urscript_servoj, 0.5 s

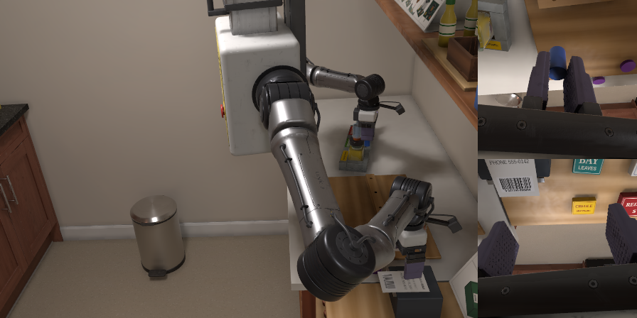R joints -4 72 -26 136 56 -84 51, 280 -350 1067, 0 0 -100, 0 -100 0, 94. L joints 31 55 -52 122 57 -93 30, 388 275 1060, 0 0 -100, -42 -91 0, 18. Torso joints 644. Base. Camera -105 -1217 1861, 3 87 -49, 99 -8 -8
servoj([-0.0697, 1.2523, -0.4459, 2.3753, 0.9772, -1.4679, 0.8955]) # right
rq_move(0) # right
servoj([0.5384, 0.9572, -0.9012, 2.1271, 0.9944, -1.6316, 0.5235]) # left
rq_move(205) # left
set_torso([0.644])
set_base([0.000, 0.000, 0.0000])

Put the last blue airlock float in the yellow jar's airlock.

servoj([-0.0687, 1.2517, -0.4466, 2.3755, 0.9764, -1.4703, 0.8960]) # right
servoj([0.4788, 1.2417, -0.7857, 1.9976, 1.1878, -1.4463, 0.2392]) # left
rq_move(213) # left
set_base([0.000, 0.000, 0.0003])
